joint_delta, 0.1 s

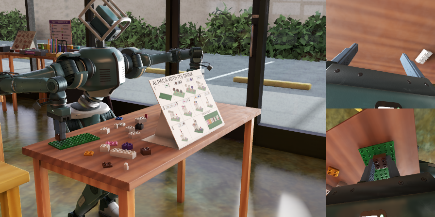R joints 123 100 -120 115 -93 95 -69, 314 -470 43, -1 1 -100, -100 8 1, 30. L joints 111 79 -100 113 98 -98 34, 380 382 116, 0 0 -100, 0 -100 0, 110. Torso joints 221. Base. Camera 1520 -1263 503, -62 74 -24, 77 64 1

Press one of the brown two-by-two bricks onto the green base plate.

R507504484503488489504470 B500500500
